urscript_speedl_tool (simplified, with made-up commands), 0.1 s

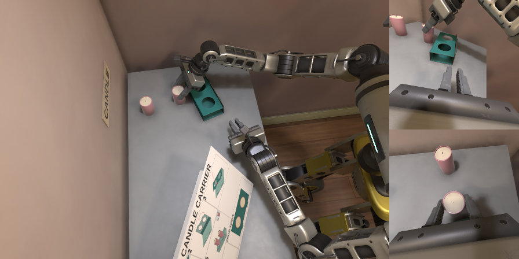R -105 929 659, -58 80 -19, -32 -1 95, 47. L 98 925 510, -34 38 86, 92 -2 38, 13. Base. Camera 994, -4 88 47, 100 5 0

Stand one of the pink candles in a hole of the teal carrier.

right: speedl(in_tool([0.069, -0.008, -0.102, -0.05, -0.02, 0.07]), a=5)
right: rq_move(170)
left: speedl(in_tool([0.000, 0.000, 0.000, 0.00, 0.00, 0.00]), a=5)
left: rq_move(226)
set_base([0.000, 0.000, 0.00])
